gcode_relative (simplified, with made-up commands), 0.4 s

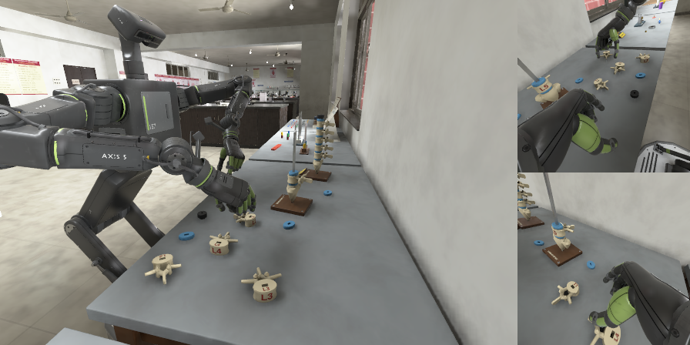R 482 -247 102, -8 44 -89, 98 19 1, 42, tips 15 7 124, 15 86 126, 7 43 74, -10 40 66, -21 39 60. L 337 11 102, -26 -31 -91, -75 66 0, 40, tips 15 -9 124, 15 -85 126, 6 -44 74, -10 -40 66, -22 -39 59. Base. Camera 687 -797 391, -24 92 -31, 97 25 -1

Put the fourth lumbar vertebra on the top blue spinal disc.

T1 G91 G1 X-28.1 Y-49.2 Z-35.1 A-0.6 B-0.1 C6.1 S42.4
T2 G91 G1 X-0.2 Y-0.4 Z0.0 A0.0 B0.0 C0.0 S40.1
